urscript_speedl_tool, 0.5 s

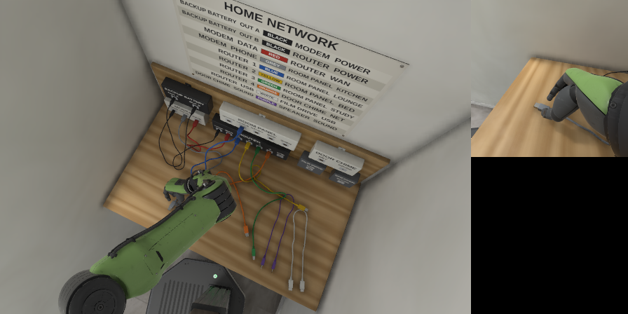R -250 1223 221, -22 89 -39, -86 1 52, 11, tips 15 28 124, 15 65 125, 7 43 75, -10 41 66. Base. Camera 2063, -1 95 31, 100 1 0

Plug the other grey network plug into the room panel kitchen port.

speedl(in_tool([-0.015, 0.002, 0.035, -0.05, -0.07, 0.07]), a=5)
rq_move(226)
set_thumb([0.000, 0.000, 0.000])
set_index([0.000, 0.000, 0.000])
set_middle([0.000, 0.000, 0.000])
set_ring([0.000, 0.000, 0.000])
set_base([0.000, 0.000, 0.000])
